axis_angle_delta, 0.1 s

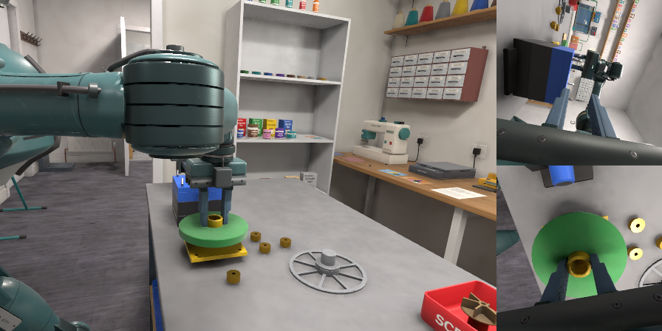R 432 -181 76, -1 -1 -100, 100 -7 -1, 33. L 479 126 125, -15 -99 1, 1 0 100, 30. Base. Camera 203 -714 323, 48 85 -22, 88 -48 6

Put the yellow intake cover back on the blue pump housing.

right position: 0.1 0.4 4.3; gripper: 0.0
left position: 0.0 0.0 0.0; rotation: -0.84 0.55 -0.01 0.1
base: 0.0 0.0 0.0
